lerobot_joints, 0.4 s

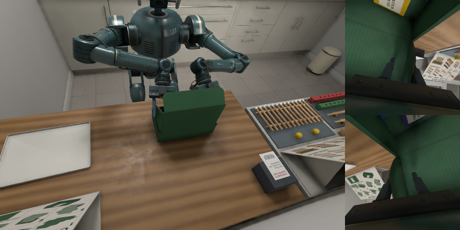R joints 108 24 -108 115 -134 91 -70, 531 -90 163, 82 -20 -54, 25 97 2, 51. L joints 77 37 -74 119 27 -97 80, 547 148 163, 82 16 -54, -19 98 1, 40. Torso joints 243. Base. Camera 957 -219 712, -59 25 -77, 27 96 10
{"right_j1.pos": 108.5, "right_j2.pos": 23.6, "right_j3.pos": -107.7, "right_j4.pos": 115.2, "right_j5.pos": -134.0, "right_j6.pos": 90.6, "right_j7.pos": -69.5, "right_grip.pos": 46, "left_j1.pos": 77.4, "left_j2.pos": 37.0, "left_j3.pos": -74.3, "left_j4.pos": 118.8, "left_j5.pos": 27.2, "left_j6.pos": -97.2, "left_j7.pos": 80.0, "left_grip.pos": 36, "t1.pos": 242.8, "forward.pos": 0.0, "left.pos": 0.0, "turn_left.pos": 0.0}

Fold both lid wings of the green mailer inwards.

{"right_j1.pos": 109.3, "right_j2.pos": 30.0, "right_j3.pos": -108.8, "right_j4.pos": 119.2, "right_j5.pos": -137.1, "right_j6.pos": 83.5, "right_j7.pos": -74.5, "right_grip.pos": 67, "left_j1.pos": 76.3, "left_j2.pos": 43.2, "left_j3.pos": -72.9, "left_j4.pos": 121.2, "left_j5.pos": 29.4, "left_j6.pos": -89.0, "left_j7.pos": 74.9, "left_grip.pos": 57, "t1.pos": 242.8, "forward.pos": 0.0, "left.pos": 0.0, "turn_left.pos": 0.0}
